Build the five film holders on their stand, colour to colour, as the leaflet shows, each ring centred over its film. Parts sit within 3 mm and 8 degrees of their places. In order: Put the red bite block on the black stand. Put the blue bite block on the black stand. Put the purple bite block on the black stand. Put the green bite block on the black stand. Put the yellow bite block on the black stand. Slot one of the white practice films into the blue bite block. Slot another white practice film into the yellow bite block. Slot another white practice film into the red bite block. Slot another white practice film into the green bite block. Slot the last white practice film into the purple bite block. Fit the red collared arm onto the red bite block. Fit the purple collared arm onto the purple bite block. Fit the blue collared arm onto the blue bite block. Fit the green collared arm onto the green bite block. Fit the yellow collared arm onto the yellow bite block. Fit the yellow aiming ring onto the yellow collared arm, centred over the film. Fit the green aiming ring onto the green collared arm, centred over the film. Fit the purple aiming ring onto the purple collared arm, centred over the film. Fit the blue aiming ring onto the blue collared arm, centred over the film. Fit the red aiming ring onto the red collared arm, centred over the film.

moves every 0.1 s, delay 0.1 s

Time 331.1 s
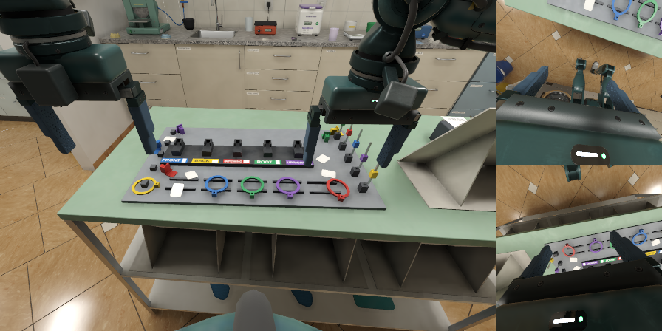C540 R538554316501600499400501503110e605509284 L449544312500600500600500497110e384507278 E501541

hold
B502500504
B506502514
B511504527
B516505540
B520507552
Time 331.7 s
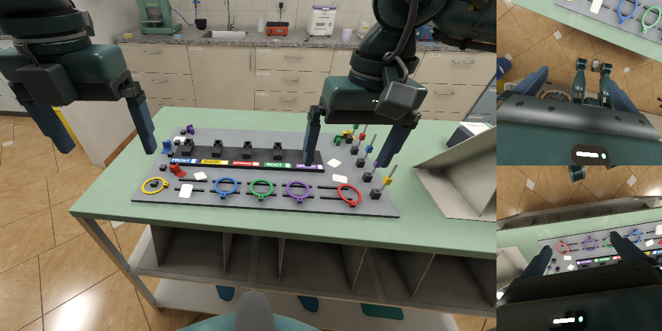C540 R538554316501600499400501503110e605509284 L449544312500600500600500498110e384507278 E501541

B523508561
B526509567
B528510571
B528511572
B527510570
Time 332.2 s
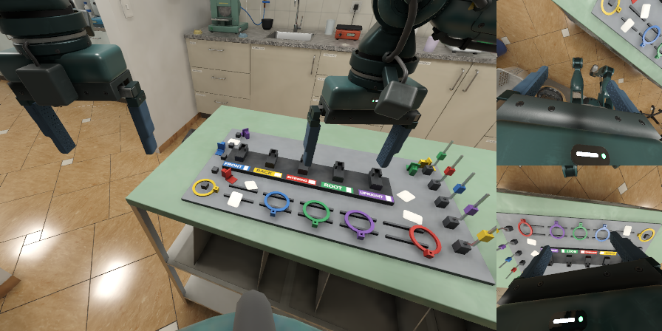C540 R538554316501600499400501503110e605509284 L449544312500600500600500498110e384507277 E501541

B526509566
B523508560
B520507551
B516505540
B511503527
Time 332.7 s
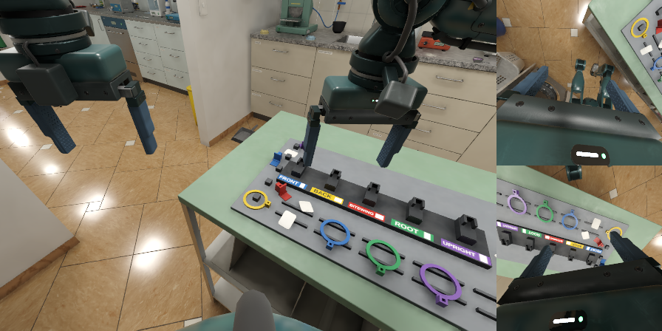C540 R538554316501600499400501503110e605509284 L449544312501600500600499498110e385507277 E501541

B505502513
hold
hold
hold
hold
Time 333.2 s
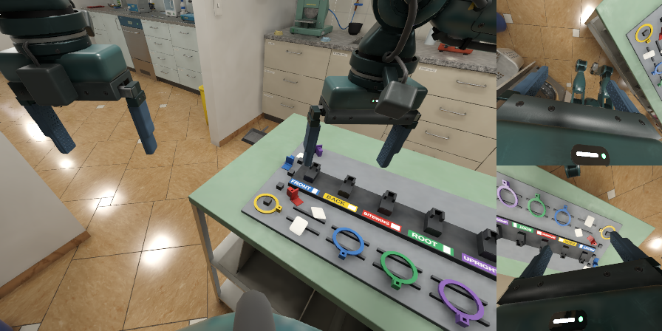C540 R538554316501600499400501503110e605509284 L449544312500600500600500498110e384507278 E501541

hold
hold
E497500
E479500
E449499
E415498
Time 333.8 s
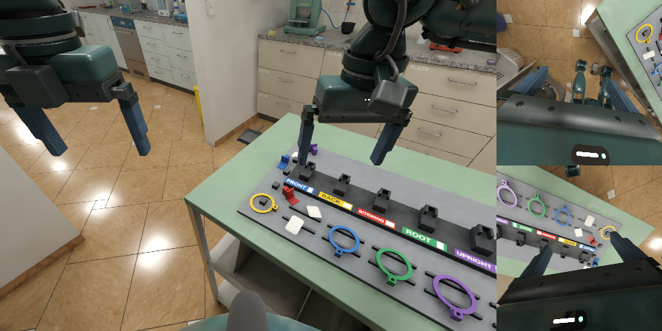C540 R531554319501600499400501495110e600509292 L442544307500600500600500506110e381507268 E496541

E390498
E379498
E386498
E409498
E444499
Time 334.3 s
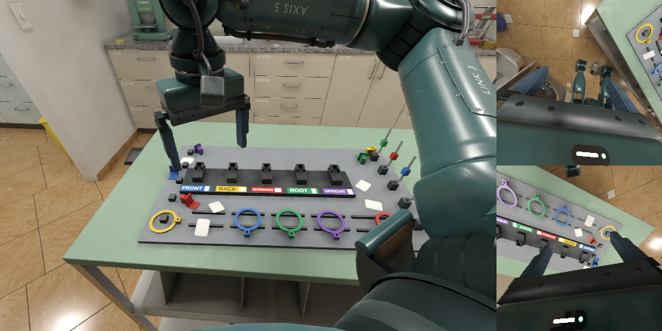C540 R473555321501600500420501440110e545510338 L406544262500600500579500561110e378508195 E462540

hold
hold
hold
hold
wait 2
R494507503500497501460
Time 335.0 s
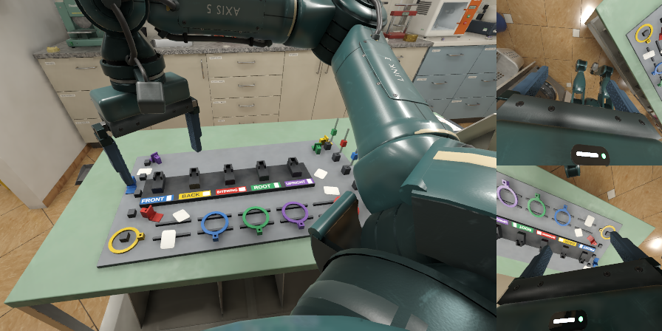C540 R464555318501600500426501432110e535510342 L403544253500600500573500568110e381508184 E457540

R488515506501493502460
R481524510501489504460
R474532513501486505500
R468539516502483506500
R465544518503481507500e482521503
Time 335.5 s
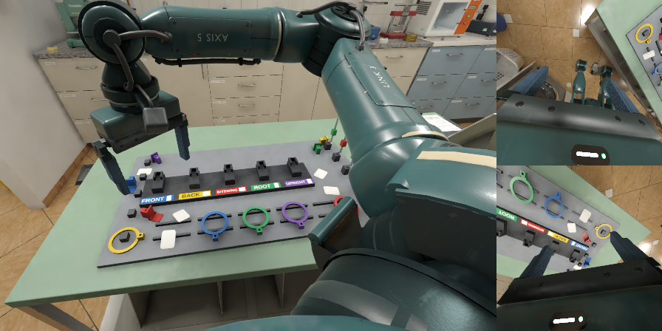C540 R456565323496600501438498422110e531516344 L403544253500600500573500568110e381508184 E457540

R463545518504480507460
R464544518505480507460
R469540516504483506460
R475535513504486505460
R484526508503491504460
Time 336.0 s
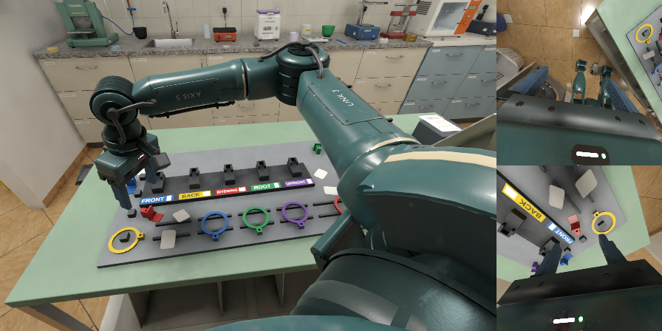C540 R436591333484599504472499404062e519530344 L403544253500600500573500568110e381508184 E457540

R493518503501496502466
R498510501
hold
hold
hold
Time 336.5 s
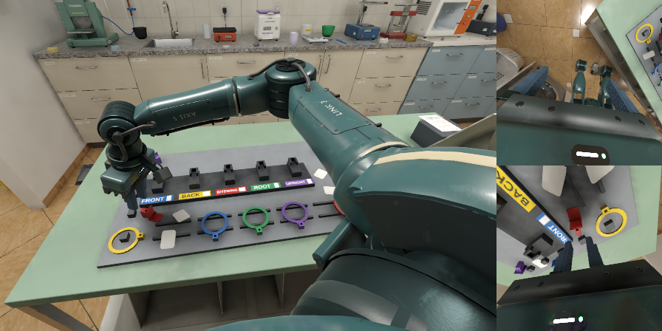C540 R433598335481598504479500402023e518533344 L403544253500600500573500568110e381508184 E457540

R500500500500500500506
hold
hold
hold
R500501500
R501506499
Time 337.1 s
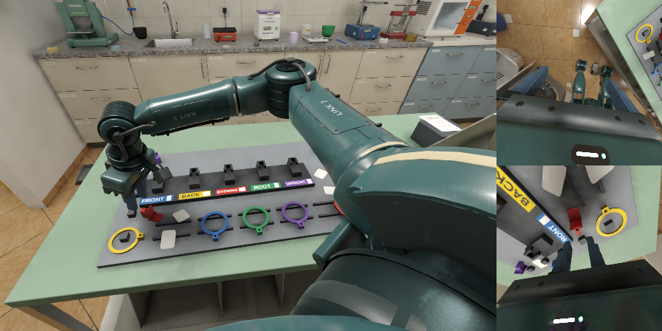C540 R433598335481598504479500402029e518533344 L403544253500600500573500568110e381508184 E457540

R502511499501500501500
R502514500
R501514500
R500512500
R500509500
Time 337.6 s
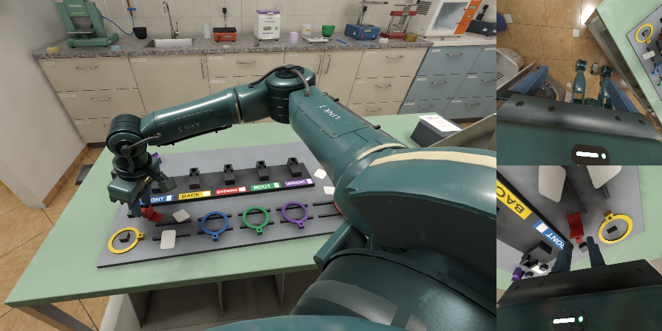C540 R434605334480598505479501402029e518536344 L403544253500600500573500568110e381508184 E457540

R500505500
hold
hold
hold
R500500500500499500471
hold
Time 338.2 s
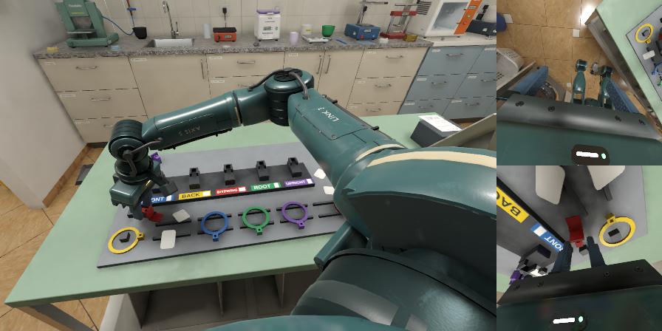C540 R434606334480598505479501402026e518537344 L403544253500600500573500568110e381508184 E457540

hold
hold
hold
hold
R500494500500501500500
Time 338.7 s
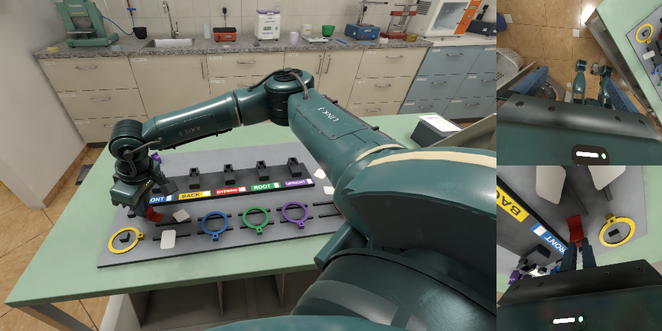C540 R434606334480598505479501402011e518537344 L403544253500600500573500568110e381508184 E457540

R501485501
R508479506499505500500
R520478514498514501500e523485504
R533481523498522503500
R543486530496529504500
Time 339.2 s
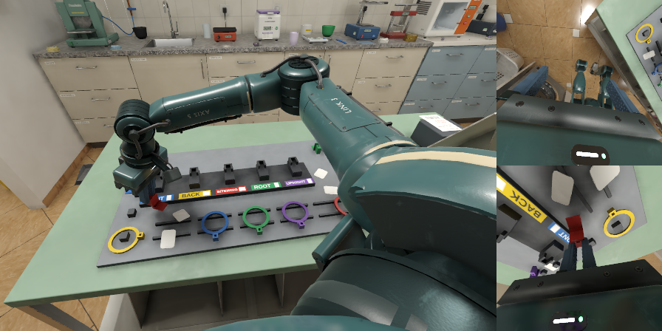C540 R443595340479597507460498408011e528531346 L403543253500600500573500568110e381507184 E457540

R549490535495533504500
R551492536495535504500
R550491536495535505500
R549491536495534506500
R546493533495531506500e546502487
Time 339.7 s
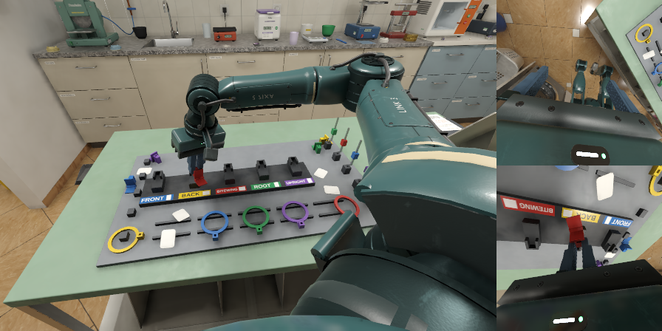C540 R468591358476596513416486447011e553531345 L403543253500600500573500568110e381507184 E457540

R540495529496527505500e537500487
R530500521497520504500
R517507513498512502500
R508509506499506501500
hold
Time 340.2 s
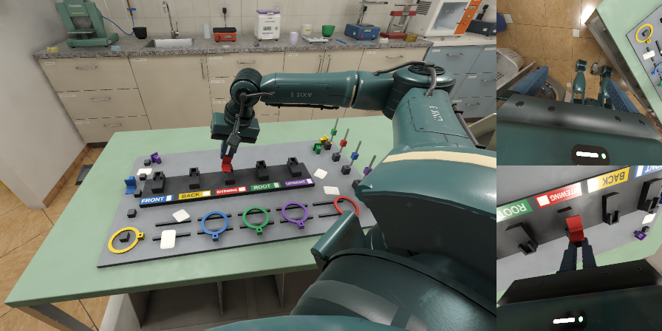C540 R485592370474595517404476485011e571534339 L403544253500600500573500568110e381508184 E457540

R500501500
hold
hold
R501504499
R502507499501500499500
R501508499
